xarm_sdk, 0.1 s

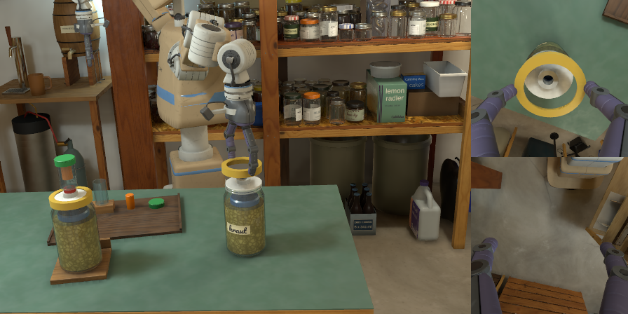R 340 -225 298, 0 0 -100, 0 100 0, 126, tips 0 -74 146, 0 74 147. L -9 784 216, 0 0 -100, 24 -97 0, 83, tips 0 51 146, 0 -49 147. Base. Camera 224 1935 668, -18 -92 -35, -98 20 -5
right.set_servo_cartesian([340.2, -225.0, 298.2, 179.9, 0.0, 179.9])
right.set_gripper_position(850)
right.move_thumb(0.0, -74.4, 146.1)
right.move_index(0.0, 73.6, 146.7)
left.set_servo_cartesian([-9.4, 783.7, 216.4, -179.8, -0.3, 13.7])
left.set_gripper_position(561)
left.move_thumb(0.0, 51.3, 146.2)
left.move_index(0.0, -48.5, 146.6)
base.move(0.0, 0.0, 0.0)

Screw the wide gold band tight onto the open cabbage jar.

right.set_servo_cartesian([340.5, -225.3, 298.1, 179.9, 0.0, 179.9])
left.set_servo_cartesian([-10.6, 785.0, 206.9, -179.6, -0.1, 16.9])
left.set_gripper_position(463)
left.move_thumb(0.0, 37.7, 146.0)
left.move_index(0.0, -30.8, 145.8)
